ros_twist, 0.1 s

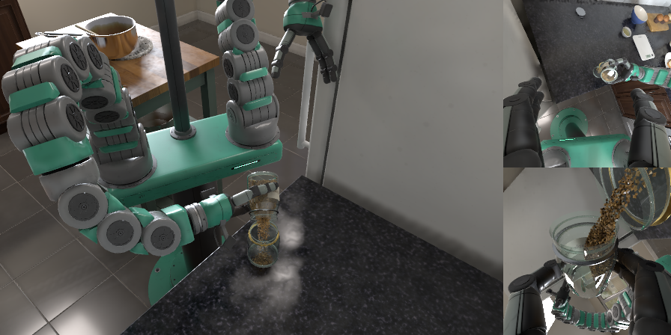R 503 29 1061, -7 100 -4, -54 -7 -84, 57, tips 0 -38 145, 12 34 146, -12 38 146. L 377 184 1246, 59 -24 -77, 1 -95 30, 126, tips 0 75 145, 12 -74 147, -12 -74 147. Camera 1040 -253 1663, -68 32 -66, 43 91 0

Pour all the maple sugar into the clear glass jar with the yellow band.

right_twist: {linear: {x: 0.015, y: -0.004, z: 0.011}, angular: {x: 0.16, y: 0.25, z: -0.03}}
right_gripper: {position: 0.042}
right_thumb: {thumb_x: 0.000, thumb_y: 0.000, thumb_z: 0.000}
right_index: {index_x: 0.000, index_y: 0.000, index_z: 0.000}
right_middle: {middle_x: 0.000, middle_y: 0.000, middle_z: 0.000}
left_twist: {linear: {x: 0.000, y: 0.000, z: 0.000}, angular: {x: 0.00, y: 0.00, z: 0.00}}
left_gripper: {position: 0.126}
left_thumb: {thumb_x: 0.000, thumb_y: 0.000, thumb_z: 0.000}
left_index: {index_x: 0.000, index_y: 0.000, index_z: 0.000}
left_middle: {middle_x: 0.000, middle_y: 0.000, middle_z: 0.000}
